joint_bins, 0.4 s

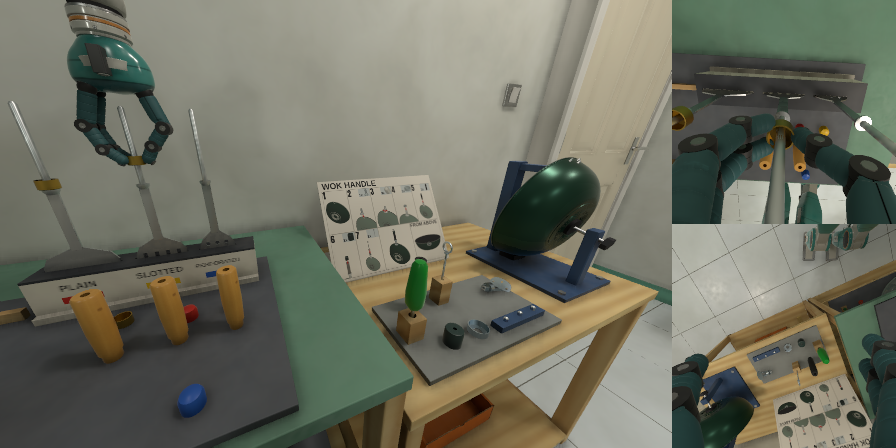R joints 120 90 -64 110 127 -116 -33, 329 -296 454, -1 0 -100, 0 100 0, 126, tips 0 -75 146, 12 74 147, -12 74 147. L joints 99 63 -73 68 -83 97 -41, 573 316 261, 0 2 -100, 37 -93 -2, 13, tips 0 15 145, 12 -15 146, -12 -16 146. Torso joints 470. Base. Camera 201 0 281, 94 0 -35, 0 -100 0

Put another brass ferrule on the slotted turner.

128 128 128 128 128 128 128 255 128 128 128 128 128 128 128 128 128 123 128 127 130 127 123 129 31 128 142 134 128 118 132 128 116 132 128 128 128 128
